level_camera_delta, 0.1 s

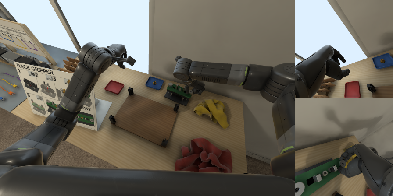R 250 524 401, 0 100 0, 99 0 17, 20, tips 15 27 125, 24 62 126, 6 63 127, -10 40 66, -21 39 59. L -111 366 456, 8 93 35, -14 36 -92, 13, tips 15 -27 124, 15 -66 125, 6 -44 74, -10 -40 66, -21 -39 60. Base. Head 2 55. Camera 623, 0 83 56, 100 0 0

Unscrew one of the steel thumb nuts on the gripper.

R501500499500445500485t500505499i499497499m500497498r500500500l500500500 L501499499t500500500i500499500m500500499l500500500 B500500500
